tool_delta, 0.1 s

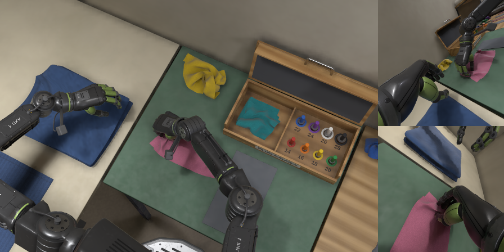R -143 1516 527, 1 100 1, -84 0 55, 17, tips 15 31 124, 21 65 126, 4 62 125, -12 62 121, -28 61 109. L -309 1388 576, 45 89 3, -81 42 -41, 36, tips 15 -21 124, 21 -72 126, 4 -72 125, -12 -73 121, -28 -75 109. Base. Camera 2371, -4 94 35, 100 4 0

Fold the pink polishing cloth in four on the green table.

R500495503501500500494t500503500i500498499m500495500r500496500l500495500 L500500500500500500501t500500500i500500500m500500501r500500500l500500500 B500500500
